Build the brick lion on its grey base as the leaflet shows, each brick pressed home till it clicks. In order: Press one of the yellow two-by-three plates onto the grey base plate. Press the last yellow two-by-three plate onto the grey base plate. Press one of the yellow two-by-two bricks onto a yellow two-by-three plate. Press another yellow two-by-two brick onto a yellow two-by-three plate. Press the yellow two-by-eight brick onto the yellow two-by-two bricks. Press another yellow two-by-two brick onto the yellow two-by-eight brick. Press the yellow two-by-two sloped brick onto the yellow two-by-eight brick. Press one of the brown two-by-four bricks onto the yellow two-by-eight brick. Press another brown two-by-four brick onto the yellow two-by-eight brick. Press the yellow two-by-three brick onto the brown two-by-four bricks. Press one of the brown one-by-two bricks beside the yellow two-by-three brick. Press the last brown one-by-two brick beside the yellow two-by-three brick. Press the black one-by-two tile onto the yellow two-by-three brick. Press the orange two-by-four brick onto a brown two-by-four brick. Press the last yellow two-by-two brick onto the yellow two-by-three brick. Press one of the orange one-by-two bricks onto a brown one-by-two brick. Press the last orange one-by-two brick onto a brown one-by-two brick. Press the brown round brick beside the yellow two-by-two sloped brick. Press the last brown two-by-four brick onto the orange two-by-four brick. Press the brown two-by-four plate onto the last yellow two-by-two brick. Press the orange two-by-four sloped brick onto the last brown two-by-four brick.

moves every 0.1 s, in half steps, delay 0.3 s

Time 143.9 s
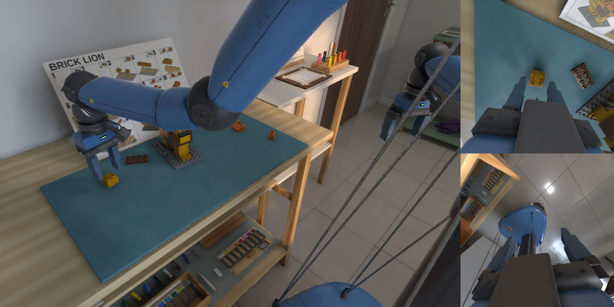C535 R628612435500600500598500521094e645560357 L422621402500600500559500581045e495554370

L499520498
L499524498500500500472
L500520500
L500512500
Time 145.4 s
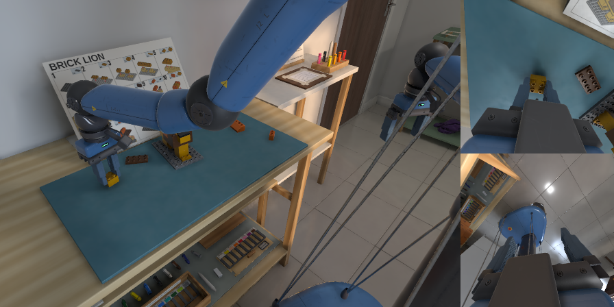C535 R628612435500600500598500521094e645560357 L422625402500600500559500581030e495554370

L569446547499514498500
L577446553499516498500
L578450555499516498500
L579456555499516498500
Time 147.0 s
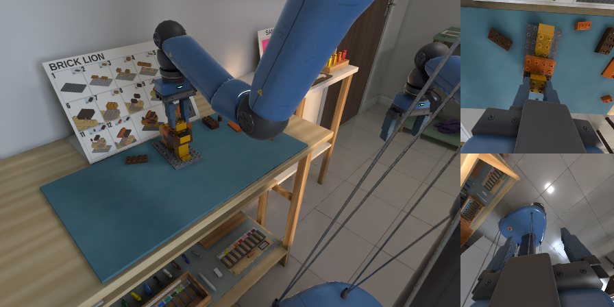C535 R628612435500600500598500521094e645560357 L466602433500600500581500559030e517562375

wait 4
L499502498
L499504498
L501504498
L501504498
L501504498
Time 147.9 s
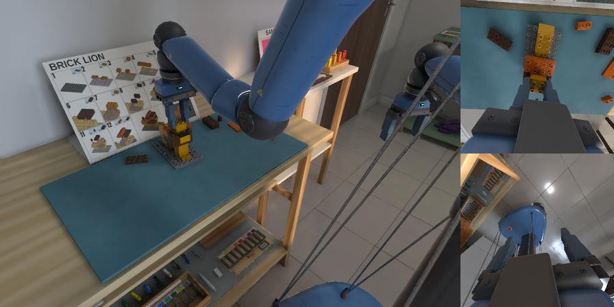C535 R628612435500600500598500521094e645560357 L466602433500600500581500559030e517562374

L501506498
L502512499
L501516498499500498500
L501524498
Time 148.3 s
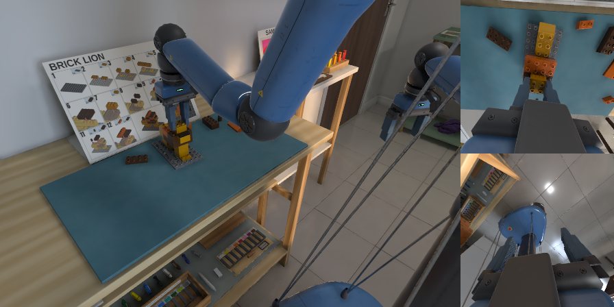C535 R628612435500600500598500521094e645560357 L466603433500600500581500559030e518562374

L501528496497500497500
L501528496
hold
hold
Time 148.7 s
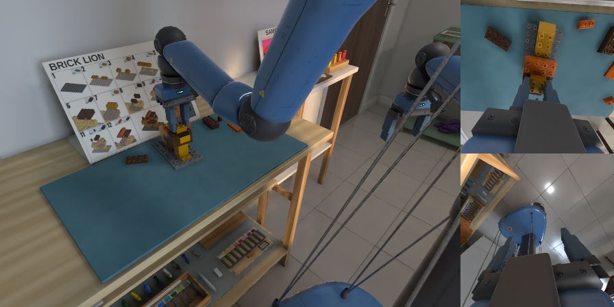C535 R629612435500600500598500521094e645560357 L466604433500600500581500559030e518562374

L501514498498500499500
L500502500500500500510
L500500500
hold
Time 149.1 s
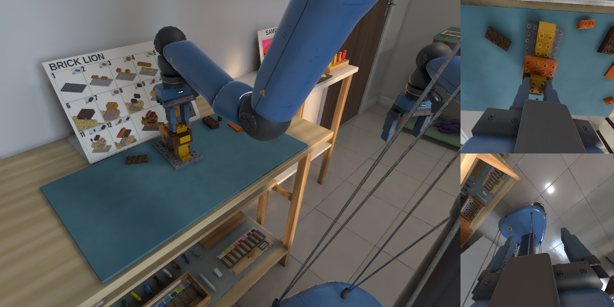C535 R629612435500600500598500521094e645560357 L466604433500600500581500559030e517562374

hold
hold
L500498500
L500496500
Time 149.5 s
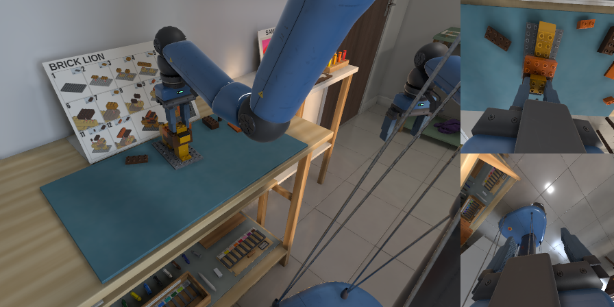C535 R628612435500600500598500521094e645560357 L466605433500600500581500559036e518562374

L500488500
L500478500
L501472504
L501470512500498500500
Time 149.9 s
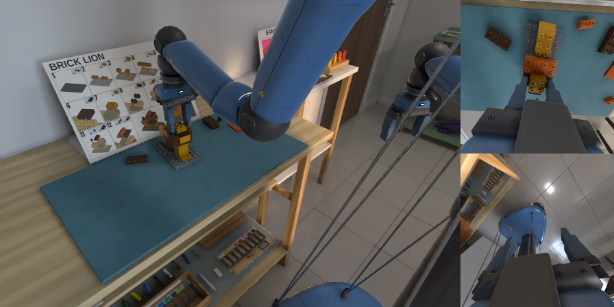C535 R628612435500600500598500521094e645560357 L466604432500600500581500559040e518562374

L501478533500494500500
L501490556500490500505
L502506574500486500500
L501520587500484500500
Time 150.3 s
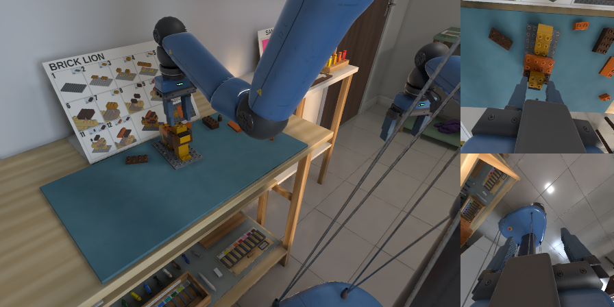C535 R628612435500600500598500521094e645560357 L466599434500600500580500560040e517562375

L502536591500482500500
L502550591500482500500
L502560582502484499500
L503562570502488499500
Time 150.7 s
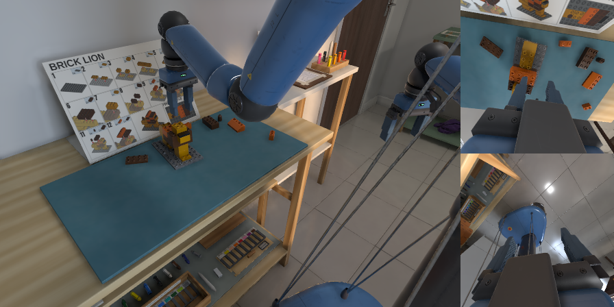C535 R628612435500600500598500521094e645560357 L467600449500600500574500567045e513556386

L501558549502490501500
L500550531502494501500
L500536515
L499522504
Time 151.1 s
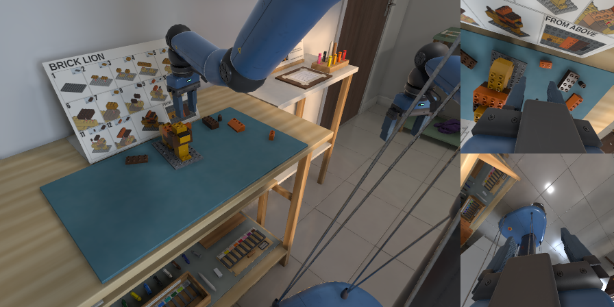C535 R628612435500600500598500521094e645560357 L467612467501600499565500576045e508547400

L500510500
hold
L500500500
hold
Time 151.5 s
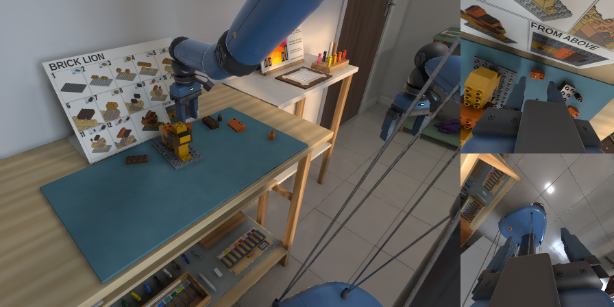C535 R628612435500600500598500521094e645560357 L467621472500600500563500577045e506542405

hold
hold
L499506498
L499514498500498500500
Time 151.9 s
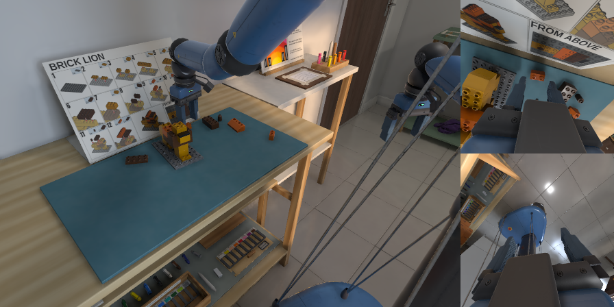C535 R628612435500600500598500521094e645560357 L467621472500600500563500577045e506542405

L500522500
L500524500
L500520500
L500512500
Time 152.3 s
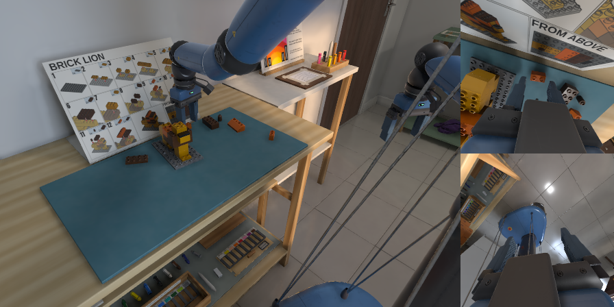C535 R628612435500600500598500521094e645560357 L467623472500600500563500578045e506542405

L500504500
hold
hold
L500500500500500500460
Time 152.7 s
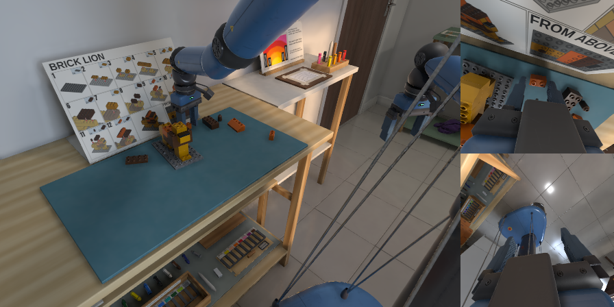C535 R628612435500600500598500521094e645560357 L467627472500600500563500578045e505539407

L500500500500500500460
L500500500500500500460
L502500499500500500460
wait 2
L499498498
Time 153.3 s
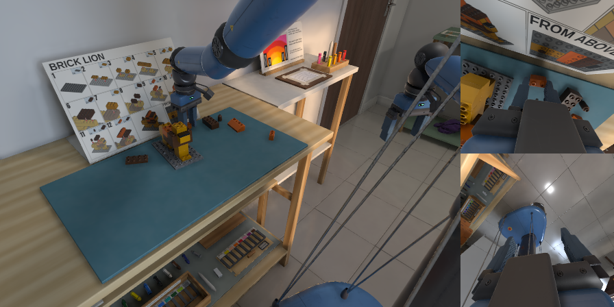C535 R628612435500600500598500521094e645560357 L467627472500600500563500578031e505539407

L499492498
L499484498
L501476496500494500500
L503472489500488500500
